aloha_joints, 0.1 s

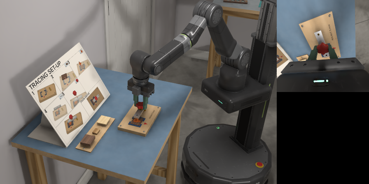R joints -16 50 53 0 77 169, 691 116 78, 0 0 -100, -46 89 0, 35. Torso joints 357. Base. Camera 1331 1294 1030, -39 -74 -55, -88 47 0
[-0.284, 0.872, 0.925, -0.001, 1.343, 2.944, 0.32, 0.357, 0.000, 0.000, 0.000]

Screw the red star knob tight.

[-0.286, 0.869, 0.935, -0.008, 1.331, 2.949, 0.43, 0.357, 0.000, 0.000, 0.000]
